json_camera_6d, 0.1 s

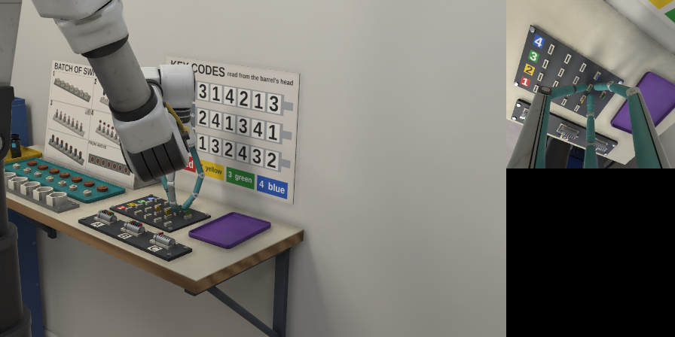R -175 87 1431, -3 96 28, 77 20 -60, 15, tips 0 -14 199, 12 7 200, -12 7 199. Camera 524, 3 -96 -28
{"arm": {"position": [-0.175, 0.087, 1.431], "rotation": [0.636, -0.203, 0.744, 0.771, 0.201, -0.604], "gripper": 0.015, "thumb": [0.000, -0.014, 0.199], "index": [0.012, 0.007, 0.200], "middle": [-0.012, 0.007, 0.199]}}

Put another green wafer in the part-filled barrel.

{"arm": {"position": [-0.175, 0.087, 1.431], "rotation": [0.637, -0.203, 0.744, 0.771, 0.201, -0.605], "gripper": 0.006, "thumb": [0.000, -0.010, 0.199], "index": [0.007, 0.004, 0.200], "middle": [-0.008, 0.005, 0.199]}}
